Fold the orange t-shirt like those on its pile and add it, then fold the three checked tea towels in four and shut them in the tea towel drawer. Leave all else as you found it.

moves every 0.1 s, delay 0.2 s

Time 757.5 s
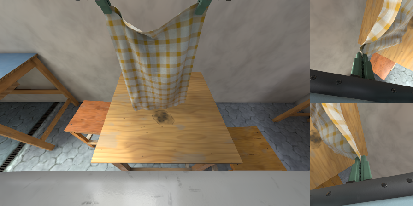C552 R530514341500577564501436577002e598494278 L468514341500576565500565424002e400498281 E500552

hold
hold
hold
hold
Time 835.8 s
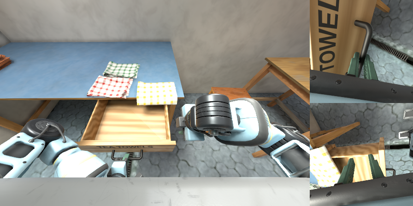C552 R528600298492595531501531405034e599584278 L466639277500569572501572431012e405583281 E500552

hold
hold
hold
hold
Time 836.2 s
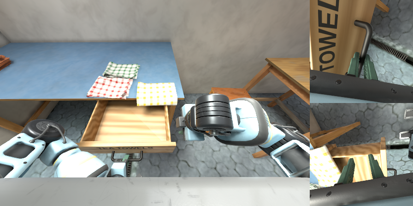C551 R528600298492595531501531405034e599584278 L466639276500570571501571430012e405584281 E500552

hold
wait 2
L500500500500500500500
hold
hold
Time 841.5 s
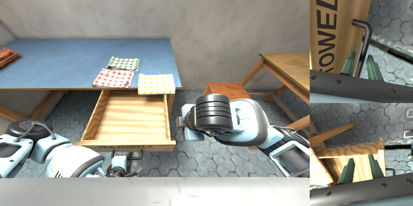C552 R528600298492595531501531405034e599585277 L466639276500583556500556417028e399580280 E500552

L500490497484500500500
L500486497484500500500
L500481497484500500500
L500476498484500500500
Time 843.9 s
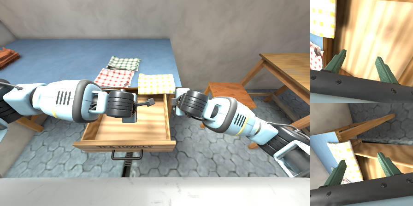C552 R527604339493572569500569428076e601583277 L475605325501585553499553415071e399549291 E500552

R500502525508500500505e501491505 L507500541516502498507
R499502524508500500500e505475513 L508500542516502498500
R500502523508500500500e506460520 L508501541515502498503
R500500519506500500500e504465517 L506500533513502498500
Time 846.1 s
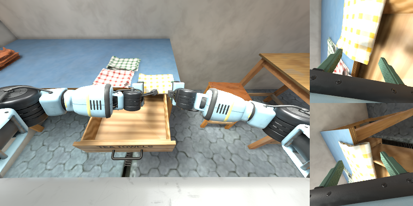C552 R527609362492558581499581442089e600570285 L481608360507558581500581442088e407557293 E500552

R500508516e492511499 L500509515
R500508515500500500494e491508500 L500508516500500500494
R500505512 L500506512
R500501508500500500468 L500500508500500500467
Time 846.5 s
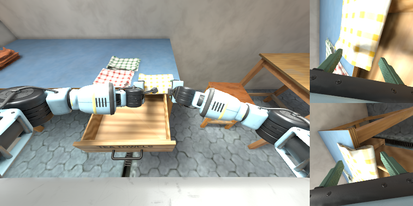C552 R527612368490559580499581441089e597574284 L481612366507559581500581441088e409558294 E500552

R500495502 L500494502
R500488497500500500471 L500487499500500500472
R501488496 L500488497
R500492496 L499492496
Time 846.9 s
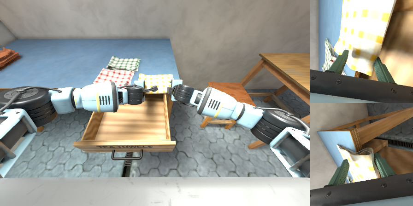C552 R527612372490559580499581441054e595575285 L481612370507559580500581441053e411558294 E500552

R500497498
hold
hold
R500501500499499500490 L501501501498500500490
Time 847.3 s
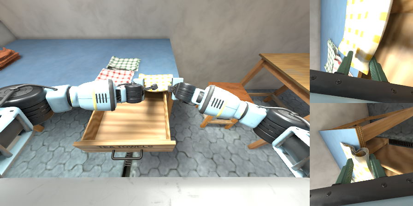C552 R527609370490559580499581441040e597574285 L481609369507559580500581441040e409557294 E500552

R500502500497499499481 L501502501497500500481
R500503499 L500503499
R500503498499500500490 L500504497499500500490
R500505498500500500490 L500505497500500500490e499499500
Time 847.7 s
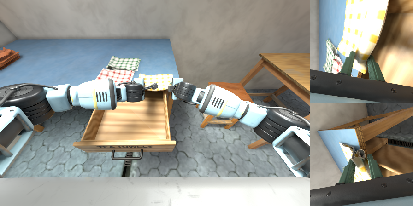C552 R527609370489561579500579439024e597573285 L481609369507561579500579439024e410556295 E500552

R500505498500500500493 L500505497500500500493
R500505497500500500493 L500504497500500500494
R501506497500500500494 L499504498
R501507497 L499504499
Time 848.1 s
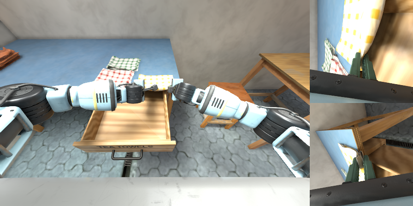C552 R527610369489561579500579439012e597574285 L481610368508561579500579439007e410556295 E500552

hold
hold
L500501501499500500490
hold
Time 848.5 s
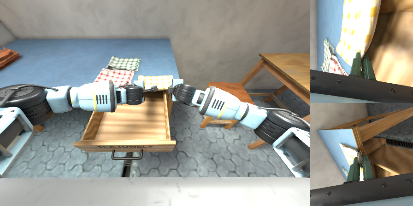C551 R527610369489559580500580440009e597574285 L481611367507561579500579439005e410557295 E500552

L500500501500500500500
hold
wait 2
R501504498495501499500 L500496501497500500500
R501500498491501499500e497489507 L500491502495499500500
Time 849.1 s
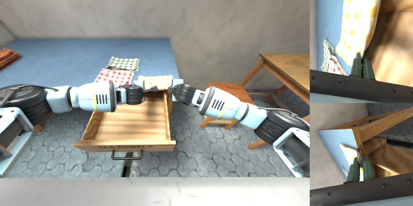C551 R527610369489559580500580440009e597575285 L481612367508561579500579439004e410557295 E500552

R501494499488501499500 L500485503492498501500
R501488501487501498500 L500481503490498501500
R500480503487500498500 L500476505489499500500
R499476504487500499500 L499474506488499500500
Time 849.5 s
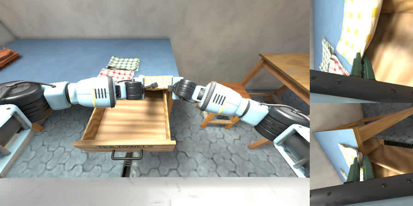C552 R527609368491567574500574433008e596571287 L481608367506567574501574433004e410553295 E500552

R500472507487500500500 L500472508487500500500
R500471510487500500500 L500471509488500500500
R500469511487500500500e483472513 L500470510488500500500e513478504
R500469510488500499500 L499469509488499500500
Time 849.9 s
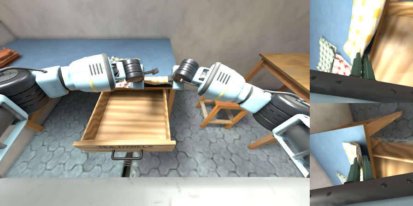C552 R527599370492580560501560420007e592562292 L481597370506578562501562421004e413545297 E500552

R500468510489500499500 L500468509488499500500
R500468509488500500500 L500468508488500500500
R500468508488500500500 L500469507488500500500
R500470506489500499500 L499470505489500500500
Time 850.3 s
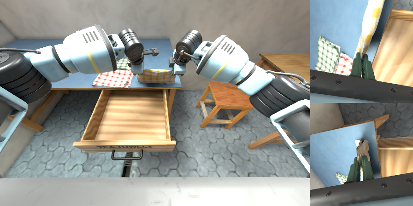C552 R527586375493589545502545411007e584551297 L481584374506588547502547412004e420536299 E500552

R500472498489500499500 L499472498489500500500
R500474490489500500500 L500473489490499500500
R501477478490500500500 L500478477490499500500
R500481469491500499500 L500482469490500500500
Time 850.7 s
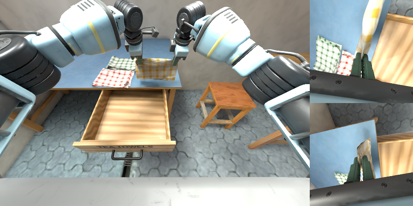C552 R527572377493596529502529404007e573540300 L481571375506595531501531405004e429530300 E500552

R499489467493500499500 L499490467492500500500
R499496469495501500500 L498497469495500500500
R499500470496501500500 L498501470496500500500
R498500470e519502496 L498500470e479495494
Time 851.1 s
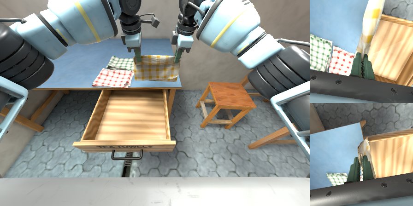C552 R526564365493598516502516401007e575536300 L481563364506598519502519402004e427526299 E500552

R498499469498500500500e521494495 L497500469498501500500e478494494
R498499468498500500500e520489495 L497500469497501499500e480498494
R497500467497500500500e517495495 L497501468
R497500467497501500500e515494495 L497500468497500500500
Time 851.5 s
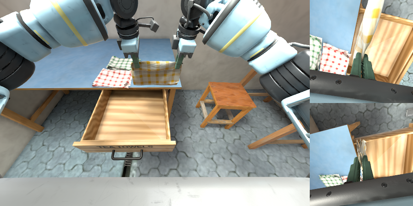C552 R526564352493599513501513401007e583537298 L480563351506599516501516401004e417525297 E500552

R497499467e516490494 L497499467
R498499466497500500500e515492494 L497501466497500500500
R497499465497500500500e513489494 L497500466497501500500
R496499464497501500500e512489494 L497500466497501500500
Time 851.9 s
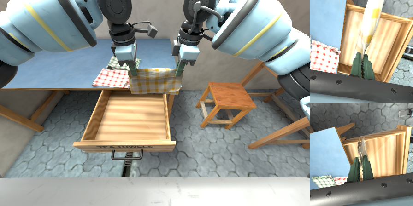C552 R524564338494599510500510401007e590533295 L479563337507599512501512401004e409525295 E500552

R497499463e510493495 L497500465
R497499464498500500500e510492495 L497500465498500500500
R497499471498500500500e507488495 L497500472498500500500
R498499480498500500500e504491497 L497500480498500500500e496498497
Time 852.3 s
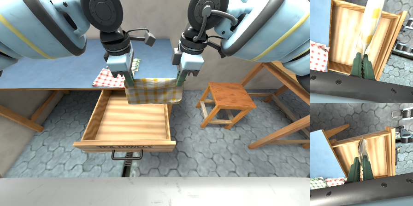C552 R523564323494600507500507400007e595530293 L478563322507599509500509400004e403525292 E500552

R499500490e502496498 L499500490e497501499
R500501497 Le500505501
hold
R500501500499500500500
